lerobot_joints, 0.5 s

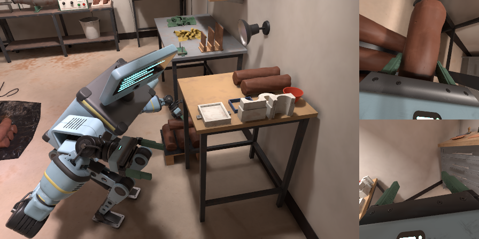R joints 50 80 40 138 59 -61 -132, 533 -382 949, 99 8 -8, 8 -100 -4, 110. L joints 12 15 56 97 -102 68 -20, 305 576 354, 70 -14 -70, 41 -72 56, 82. Torso joints 87. Base. Camera 807 -878 1507, -29 75 -59, 94 32 -4
{"right_j1.pos": 49.8, "right_j2.pos": 80.5, "right_j3.pos": 39.7, "right_j4.pos": 138.2, "right_j5.pos": 59.2, "right_j6.pos": -61.3, "right_j7.pos": -132.4, "right_grip.pos": 100, "left_j1.pos": 11.8, "left_j2.pos": 14.5, "left_j3.pos": 55.7, "left_j4.pos": 97.0, "left_j5.pos": -102.1, "left_j6.pos": 67.9, "left_j7.pos": -19.6, "left_grip.pos": 74, "t1.pos": 87.1, "forward.pos": 0.0, "left.pos": 0.0, "turn_left.pos": 0.0}

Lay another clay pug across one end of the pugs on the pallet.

{"right_j1.pos": 49.8, "right_j2.pos": 79.8, "right_j3.pos": 39.9, "right_j4.pos": 138.3, "right_j5.pos": 59.2, "right_j6.pos": -61.5, "right_j7.pos": -133.0, "right_grip.pos": 100, "left_j1.pos": 16.4, "left_j2.pos": 10.4, "left_j3.pos": 53.4, "left_j4.pos": 84.7, "left_j5.pos": -104.5, "left_j6.pos": 62.1, "left_j7.pos": -34.6, "left_grip.pos": 60, "t1.pos": 87.8, "forward.pos": 0.0, "left.pos": 0.0, "turn_left.pos": 0.0}
